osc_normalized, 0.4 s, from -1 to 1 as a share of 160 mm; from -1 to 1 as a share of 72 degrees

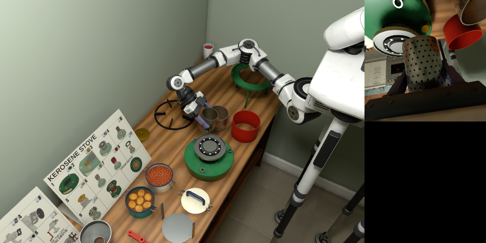R 583 133 1010, -74 -8 -67, 11 -99 0, 73. Base. Camera 179 1006 2042, 36 -57 -74, -85 -53 -1

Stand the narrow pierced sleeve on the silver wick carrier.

[-0.240, 0.322, -0.114, -0.012, 0.106, 0.004, -0.15, 0.000, 0.000, 0.000]
